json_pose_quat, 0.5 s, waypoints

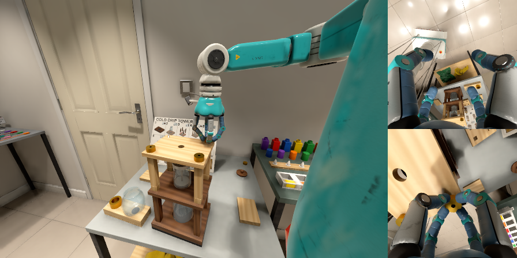R 340 -382 321, 1 1 -100, -76 -65 -1, 18, tips 0 -14 123, 16 0 122, 0 18 123, -16 0 123. L 307 320 528, 1 0 -100, 63 77 0, 77, tips 0 45 123, 45 0 123, 0 -46 123, -46 0 123. Base. Head -50 20. Camera 136 -71 485, 61 -72 -34, -77 -64 0
{"right": {"position": [0.340, -0.382, 0.321], "rotation": [0.004, -0.909, 0.416, -0.003], "gripper": 0.018, "thumb": [0.000, -0.014, 0.123], "index": [0.016, 0.000, 0.122], "middle": [0.000, 0.018, 0.123], "ring": [-0.016, 0.000, 0.123]}, "left": {"position": [0.307, 0.320, 0.528], "rotation": [0.003, 0.336, 0.942, 0.000], "gripper": 0.077, "thumb": [0.000, 0.045, 0.123], "index": [0.045, 0.000, 0.123], "middle": [0.000, -0.046, 0.123], "ring": [-0.046, 0.000, 0.123]}, "base": [0.000, 0.000, 0.000], "head": [-0.871, 0.348]}

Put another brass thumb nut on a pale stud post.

{"right": {"position": [0.340, -0.383, 0.319], "rotation": [0.006, -0.527, 0.850, 0.001], "gripper": 0.003, "thumb": [-0.001, 0.017, 0.098], "index": [-0.023, 0.001, 0.086], "middle": [-0.002, -0.024, 0.084], "ring": [0.026, 0.001, 0.083]}, "left": {"position": [0.307, 0.320, 0.527], "gripper": 0.078}}
